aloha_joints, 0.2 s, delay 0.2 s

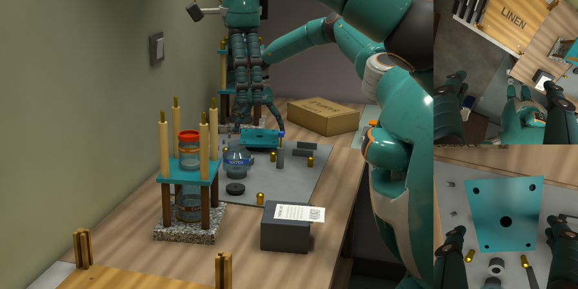R joints 101 114 -131 67 -53 62 -28, 240 -748 69, 1 1 -100, -97 25 0, 126, tips 0 -78 144, 12 77 145, -12 77 145. L joints 138 56 -85 62 -60 115 -48, 492 187 468, 0 0 -100, 0 -100 0, 126, tips 0 75 145, 12 -74 147, -12 -74 147. Torso joints 462. Base. Camera 671 1088 703, -14 -93 -34, -99 16 -1
[2.404, 0.970, -1.491, 1.090, -1.054, 2.007, -0.846, 1.00, 0.000, 0.075, 0.145, 0.012, -0.074, 0.147, -0.012, -0.074, 0.147, 1.768, 1.988, -2.295, 1.166, -0.923, 1.074, -0.494, 1.00, 0.000, -0.078, 0.144, 0.012, 0.077, 0.145, -0.012, 0.077, 0.145, 0.462, 0.000, 0.000, 0.000]

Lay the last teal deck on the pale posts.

[2.404, 0.969, -1.492, 1.089, -1.054, 2.008, -0.847, 1.00, 0.000, 0.075, 0.145, 0.012, -0.074, 0.147, -0.012, -0.074, 0.147, 1.758, 1.976, -2.309, 1.158, -0.901, 1.057, -0.501, 1.00, 0.000, -0.079, 0.144, 0.012, 0.077, 0.145, -0.012, 0.076, 0.145, 0.462, 0.000, 0.000, 0.000]
